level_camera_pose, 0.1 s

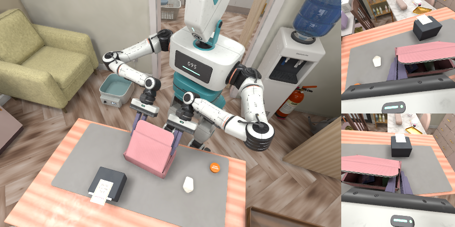R -139 751 426, -32 69 -65, -90 0 44, 14. L 35 751 341, -31 69 -65, -90 0 44, 2. Base. Camera 875, 3 80 60, 100 -4 0
R465688357468569435410500544014 L509688335469569435410500544002 B500500500

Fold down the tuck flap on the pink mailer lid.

R466685359470574440410500544014 L509688335468569435410500544000
